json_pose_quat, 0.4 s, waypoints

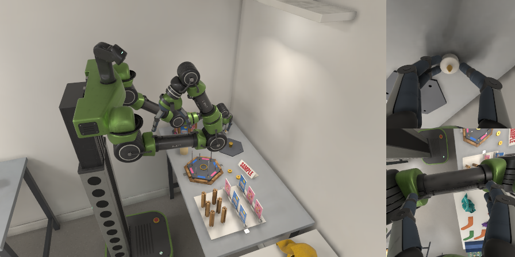R 268 -210 1417, 0 0 -100, 100 0 0, 126, tips 0 -75 146, 12 74 147, -12 74 147. L 764 363 875, 0 0 -100, 87 49 0, 33, tips 0 25 145, 12 -25 146, -12 -25 146. Base. Camera 151 -1021 2020, 20 77 -60, 97 -24 1
{"right": {"position": [0.268, -0.210, 1.417], "rotation": [0.000, -0.707, -0.707, 0.001], "gripper": 0.126, "thumb": [0.000, -0.075, 0.146], "index": [0.012, 0.074, 0.147], "middle": [-0.012, 0.074, 0.147]}, "left": {"position": [0.764, 0.363, 0.875], "rotation": [0.001, 0.504, 0.864, 0.001], "gripper": 0.033, "thumb": [0.000, 0.025, 0.145], "index": [0.012, -0.025, 0.146], "middle": [-0.012, -0.025, 0.146]}, "base": [0.000, 0.000, 0.000]}

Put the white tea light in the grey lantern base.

{"right": {"position": [0.268, -0.209, 1.417], "rotation": [0.000, -0.707, -0.707, 0.000]}, "left": {"rotation": [0.001, 0.504, 0.864, 0.002], "gripper": 0.014, "thumb": [0.000, 0.015, 0.142], "index": [0.012, -0.016, 0.144], "middle": [-0.012, -0.016, 0.144]}}
